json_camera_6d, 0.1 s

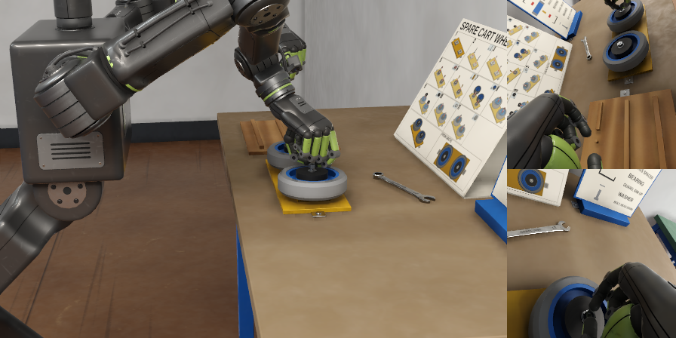R 105 0 1476, 3 95 32, 83 16 -53, 2, tips 18 34 105, 19 58 108, 7 45 63, -10 42 56, -22 42 51. L 63 -197 1868, 1 95 30, -58 -24 78, 11, tips 17 -28 106, 17 -66 108, 6 -44 74, -9 -40 66, -21 -39 59. Base. Camera 508, -2 -95 -31
{"right": {"position": [0.105, 0.000, 1.476], "rotation": [0.555, -0.278, 0.784, 0.831, 0.156, -0.533], "gripper": 0.002, "thumb": [0.018, 0.034, 0.105], "index": [0.019, 0.058, 0.108], "middle": [0.007, 0.045, 0.063], "ring": [-0.010, 0.042, 0.056], "little": [-0.022, 0.042, 0.051]}, "left": {"position": [0.063, -0.197, 1.868], "rotation": [-0.815, 0.182, -0.550, -0.579, -0.238, 0.780], "gripper": 0.011, "thumb": [0.017, -0.028, 0.106], "index": [0.017, -0.066, 0.108], "middle": [0.006, -0.044, 0.074], "ring": [-0.009, -0.040, 0.066], "little": [-0.021, -0.039, 0.059]}, "base": [0.000, 0.000, 0.000]}

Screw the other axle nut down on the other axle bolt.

{"right": {"position": [0.103, 0.003, 1.475], "rotation": [0.877, -0.157, 0.454, 0.481, 0.262, -0.837], "gripper": 0.000, "thumb": [0.018, 0.039, 0.103], "index": [0.020, 0.052, 0.104], "middle": [0.007, 0.045, 0.063], "ring": [-0.010, 0.042, 0.056], "little": [-0.021, 0.041, 0.052]}, "left": {"position": [0.064, -0.197, 1.867], "rotation": [-0.816, 0.181, -0.550, -0.579, -0.238, 0.780], "gripper": 0.012, "thumb": [0.018, -0.028, 0.107], "index": [0.017, -0.066, 0.107], "middle": [0.006, -0.043, 0.074], "ring": [-0.009, -0.040, 0.065], "little": [-0.022, -0.039, 0.059]}, "base": [0.000, 0.000, 0.000]}
